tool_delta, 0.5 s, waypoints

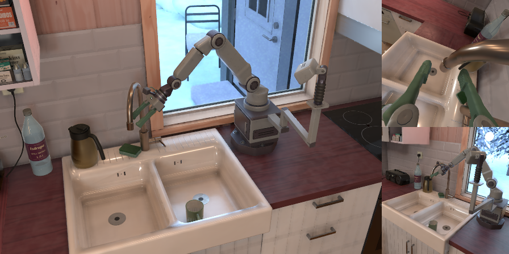R -240 848 1423, -72 59 -36, -44 0 90, 60. Camera 1303, -1 53 85, 100 2 0

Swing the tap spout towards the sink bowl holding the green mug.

R502501543499500501481
